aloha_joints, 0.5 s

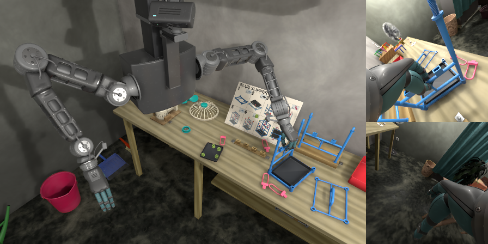R joints 20 134 -67 144 0 -12 106, 288 -445 250, 0 0 -100, 100 0 0, 96, tips 15 -12 123, 21 106 124, 4 106 125, -13 107 122. L joints 59 90 -91 110 49 -31 45, 460 467 144, -2 1 -100, -100 -1 2, 0, tips 16 -44 123, 24 -57 125, 6 -57 124, -10 -42 56. Torso joints 461. Base. Camera 945 -468 1078, -66 40 -63, 54 84 -3
[1.037, 1.564, -1.582, 1.921, 0.859, -0.539, 0.780, 0.00, 0.016, -0.044, 0.123, 0.024, -0.057, 0.125, 0.006, -0.057, 0.124, -0.010, -0.042, 0.056, 0.346, 2.340, -1.165, 2.505, -0.003, -0.206, 1.852, 1.00, 0.015, -0.012, 0.123, 0.021, 0.106, 0.124, 0.004, 0.106, 0.125, -0.013, 0.107, 0.122, 0.461, 0.000, 0.000, 0.000]

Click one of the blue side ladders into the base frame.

[1.030, 1.560, -1.586, 1.914, 0.867, -0.535, 0.775, 0.09, 0.016, -0.036, 0.123, 0.024, -0.064, 0.124, 0.005, -0.063, 0.125, -0.010, -0.042, 0.057, 0.347, 2.340, -1.167, 2.505, -0.004, -0.206, 1.851, 1.00, 0.015, -0.012, 0.123, 0.021, 0.106, 0.124, 0.004, 0.106, 0.125, -0.013, 0.107, 0.122, 0.461, 0.000, 0.000, 0.000]
